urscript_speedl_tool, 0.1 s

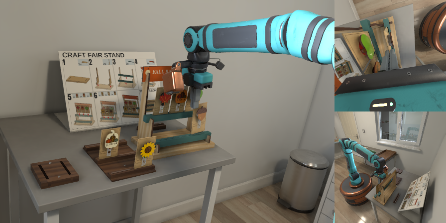R 139 350 1088, 9 99 6, 57 0 -82, 1. Camera 518, 4 33 94, 99 -13 0

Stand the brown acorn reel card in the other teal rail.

speedl(in_tool([0.002, 0.001, 0.006, -0.02, -0.10, 0.00]), a=5)
rq_move(255)
